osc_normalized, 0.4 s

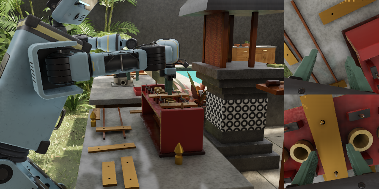R 615 -81 224, 0 0 -100, -35 -94 0, 54. L 611 303 238, 0 0 -100, 52 -85 1, 53. Base. Camera -147 -1200 506, 47 86 -22, 88 -48 -1

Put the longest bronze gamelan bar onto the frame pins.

[-0.303, -0.256, 0.118, 0.000, 0.000, 0.000, 0.02, -0.308, 0.269, -0.258, 0.002, -0.004, 0.283, -0.05, 0.000, 0.000, 0.000]
